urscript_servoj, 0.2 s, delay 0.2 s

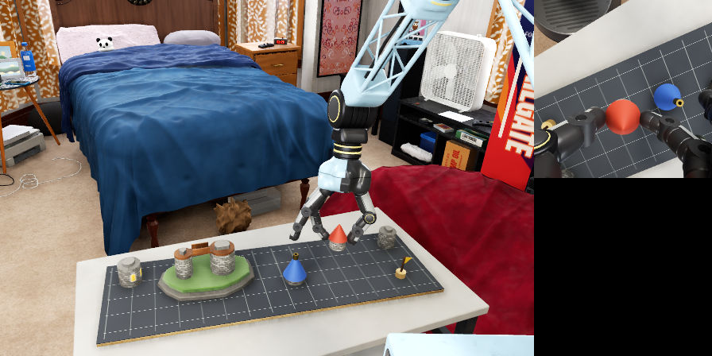R joints -15 38 5 107 4 46 -61, 608 217 150, -21 4 -98, 22 98 -1, 38, tips 0 -32 175, 30 95 176, 0 29 177, -30 95 176. Torso joints 563. Camera -224 386 706, 89 -1 -45, 0 -100 2
servoj([-0.2598, 0.6587, 0.0872, 1.8695, 0.0756, 0.8030, -1.0723])
rq_move(192)
set_thumb([0.000, -0.032, 0.175])
set_index([0.030, 0.095, 0.176])
set_middle([0.000, 0.029, 0.177])
set_ring([-0.030, 0.095, 0.176])
set_torso([0.563])

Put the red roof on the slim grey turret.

servoj([-0.3558, 0.6545, 0.0419, 1.8570, 0.2129, 0.7714, -0.8056])
rq_move(216)
set_thumb([0.000, -0.024, 0.174])
set_index([0.030, 0.094, 0.176])
set_middle([0.000, 0.018, 0.174])
